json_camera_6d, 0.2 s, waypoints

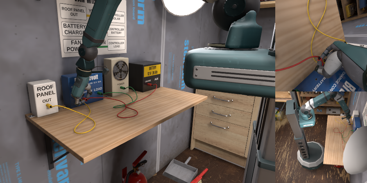R -240 41 886, 4 56 83, -57 70 -44, 3, tips 19 33 107, 18 58 108, 7 45 63. Base. Camera 322, 1 -96 -27
{"arm": {"position": [-0.240, 0.041, 0.886], "rotation": [0.823, 0.450, -0.348, -0.567, 0.697, -0.440], "gripper": 0.003, "thumb": [0.019, 0.033, 0.107], "index": [0.018, 0.058, 0.108], "middle": [0.007, 0.045, 0.063]}, "base": [0.000, 0.000, 0.000]}

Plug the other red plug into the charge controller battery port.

{"arm": {"position": [-0.237, 0.039, 0.891], "rotation": [0.827, 0.460, -0.324, -0.562, 0.701, -0.439], "gripper": 0.000, "thumb": [0.020, 0.051, 0.096], "index": [0.023, 0.041, 0.097], "middle": [0.007, 0.045, 0.063]}, "base": [0.000, 0.000, 0.000]}
